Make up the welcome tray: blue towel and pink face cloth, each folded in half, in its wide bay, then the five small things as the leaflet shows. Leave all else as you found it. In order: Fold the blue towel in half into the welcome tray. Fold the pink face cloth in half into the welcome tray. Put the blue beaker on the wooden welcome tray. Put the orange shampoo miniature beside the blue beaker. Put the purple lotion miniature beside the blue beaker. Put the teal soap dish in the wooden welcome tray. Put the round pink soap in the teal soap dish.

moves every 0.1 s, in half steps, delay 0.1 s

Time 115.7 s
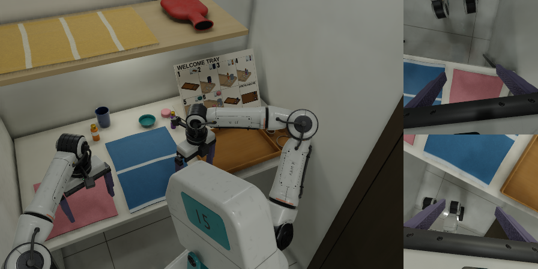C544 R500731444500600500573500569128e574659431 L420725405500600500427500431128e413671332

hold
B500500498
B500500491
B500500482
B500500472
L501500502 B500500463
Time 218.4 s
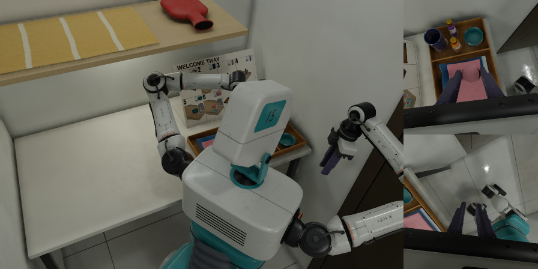C544 R615727448486599502487500401025e654682381 L571736518541590514534500406048e471681511

L602500508502512499500
L565500505
L524500503
hold
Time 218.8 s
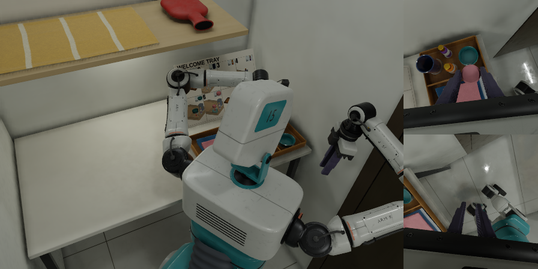C544 R615727448485599502487500401025e654683381 L588737519541590512528500404048e484680512

L500498503500500497500
hold
hold
L534500513
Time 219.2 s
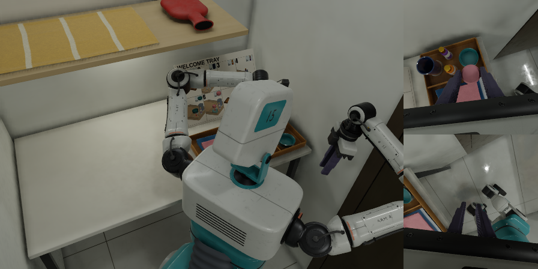C544 R615727448485599502487500401025e654683381 L588736520543590512528500404048e484681512

L567502527
L578506530
L570512527
L548532519
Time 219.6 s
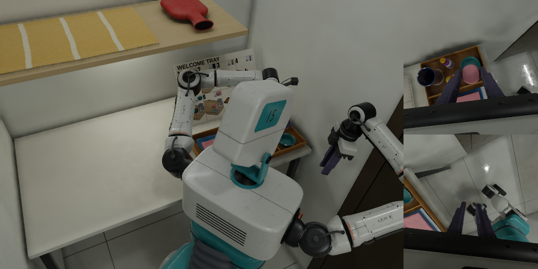C544 R615727448485599502487500401025e654683381 L602738525542590511528499404048e499682512

L529554512
L511572507e509524508
L503578500e502524509
L500562500
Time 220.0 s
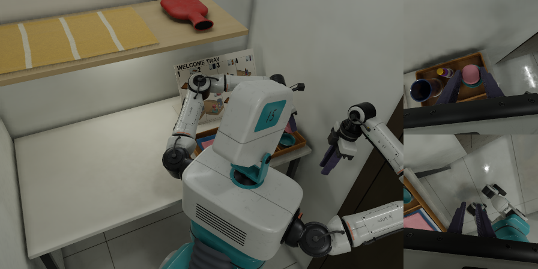C544 R615727448485599502487500401025e654682381 L606752527543590512528500404048e503688513

L498540501
L498528501
L500528500
L500530500
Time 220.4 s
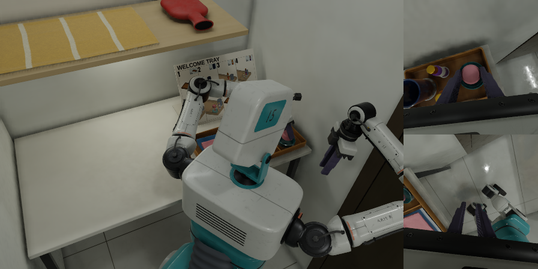C544 R615727448485599502487500401025e654682381 L606759527543590512528500404048e503691514

L499528498
L499516498
L500504500
hold
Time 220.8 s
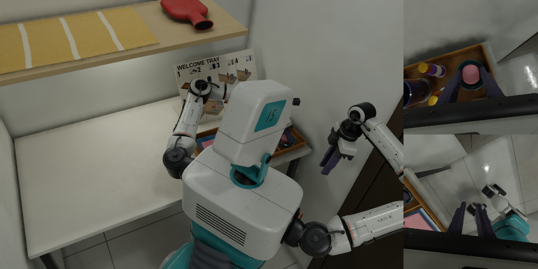C544 R615727448485599502487500401025e654682381 L606764527543590512528500404048e503693515

hold
L500500500500500500514
hold
hold
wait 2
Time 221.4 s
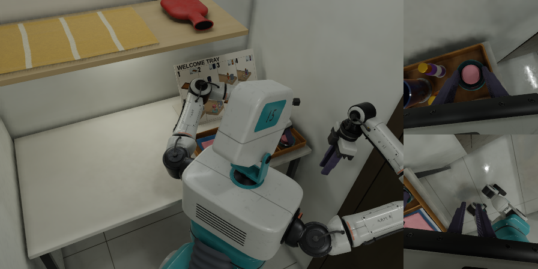C544 R615727448485599502487500401025e654682381 L606764527543590512528500404062e503693515

hold
L500482500
L500452500
L494432500500500500505
